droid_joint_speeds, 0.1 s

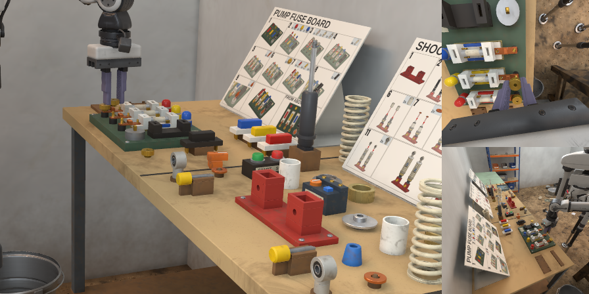R joints -54 110 87 134 73 78 -145, 565 -93 845, 0 0 -100, -91 42 0, 22. Torso joints 527. Base. Camera -728 -1085 1208, 84 46 -28, 50 -87 6

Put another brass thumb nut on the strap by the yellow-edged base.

[0.02, -0.03, 0.09, 0.02, 0.08, -0.05, -0.02, 1.00, 0.000, 0.000, 0.000, 0.00]
